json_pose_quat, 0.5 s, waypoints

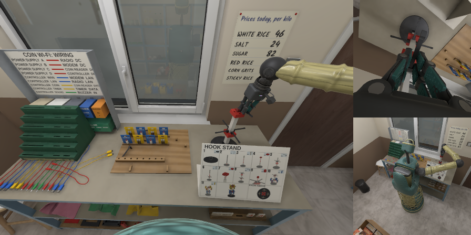R 700 -351 376, 22 6 -97, -21 98 1, 13. Base. Camera 136 0 772, 78 1 -63, 1 -100 0
{"arm": {"position": [0.700, -0.351, 0.376], "rotation": [0.114, -0.104, 0.988, 0.016], "gripper": 0.013}, "base": [0.000, 0.000, 0.000]}

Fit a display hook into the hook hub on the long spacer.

{"arm": {"position": [0.700, -0.350, 0.365], "gripper": 0.000}}
